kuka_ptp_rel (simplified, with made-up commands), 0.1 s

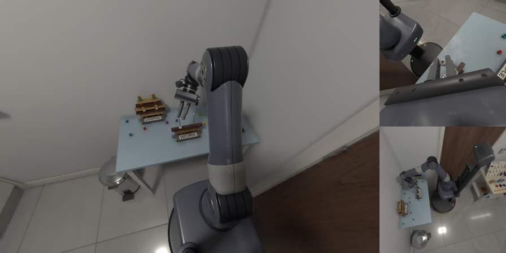R joints 4 44 72 25 103 32, 459 64 214, -55 45 -71, 64 77 0, 16. Torso joints 462. Base. Head -14 53. Camera 14 135 719, 59 -15 -79, -25 -97 0

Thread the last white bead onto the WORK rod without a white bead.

PTP_REL {A1 1.74, A2 -0.83, A3 0.92, A4 1.47, A5 -1.13, A6 2.07}
GRIP(0.3)
